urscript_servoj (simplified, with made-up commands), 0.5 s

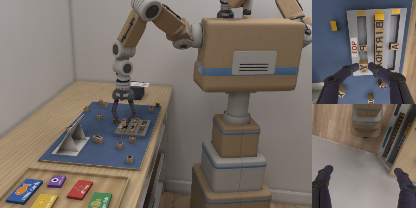R joints 149 -13 -120 76 -59 65 92, 346 -13 351, 0 0 -100, 0 100 0, 126, tips 0 -74 146, 0 74 147. L joints 50 147 -121 123 -27 5 134, -104 549 67, 0 -1 -100, -26 -97 1, 15, tips 0 15 146, 0 -16 146. Torso joints 492. Base. Camera -1419 588 629, 93 -12 -35, -12 -99 2
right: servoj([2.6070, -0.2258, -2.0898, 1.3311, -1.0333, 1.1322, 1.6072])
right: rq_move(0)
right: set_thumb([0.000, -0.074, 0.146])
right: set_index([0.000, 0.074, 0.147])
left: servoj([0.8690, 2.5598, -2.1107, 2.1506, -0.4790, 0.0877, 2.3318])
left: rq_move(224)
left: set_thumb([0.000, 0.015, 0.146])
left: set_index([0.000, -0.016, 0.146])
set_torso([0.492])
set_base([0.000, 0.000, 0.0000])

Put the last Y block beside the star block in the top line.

right: servoj([2.6057, -0.2250, -2.0889, 1.3325, -1.0332, 1.1302, 1.6080])
left: servoj([0.8269, 2.4901, -2.1721, 2.1329, -0.3708, 0.0716, 2.3412])
left: rq_move(255)
left: set_thumb([0.000, 0.007, 0.143])
left: set_index([0.000, -0.005, 0.142])
set_base([0.000, 0.000, -0.0001])
